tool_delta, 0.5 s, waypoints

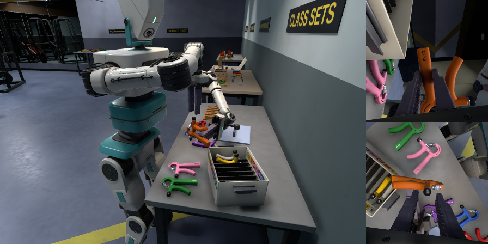R 48 325 871, 0 100 0, -58 0 81, 34. L 83 449 836, -64 3 -77, 6 -99 -8, 21. Base. Camera 606, 0 40 92, 100 1 0

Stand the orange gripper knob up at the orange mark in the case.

R501501548500501499500 L500500500500500500479 B500500500
